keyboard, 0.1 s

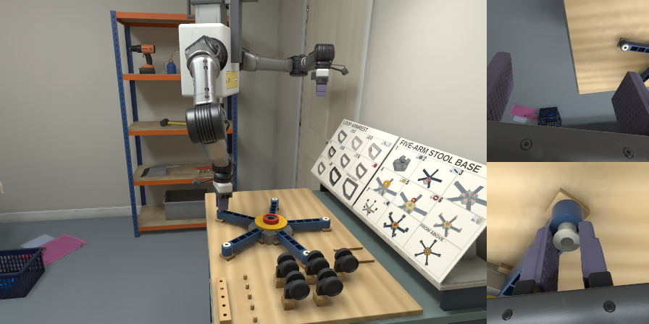R -79 503 1072, -3 100 -1, -32 0 95, 22. L 352 94 1403, 0 100 0, -20 0 -98, 94. Base. Camera 1406, 0 29 96, 100 -1 0

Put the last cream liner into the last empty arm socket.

R> a1 f3 x22
